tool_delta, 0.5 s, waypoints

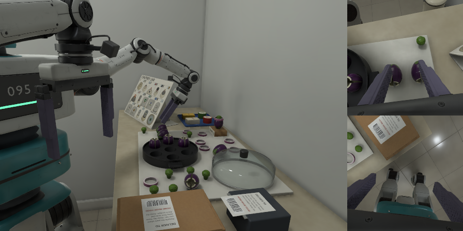R -191 197 467, 0 100 0, -52 0 -85, 128. L -47 348 1127, -54 84 -9, -16 0 99, 60. Base. Camera 455, 1 28 96, 100 -2 0

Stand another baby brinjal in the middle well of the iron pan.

R500500500500500500500 L483536506499493500500 B500500500
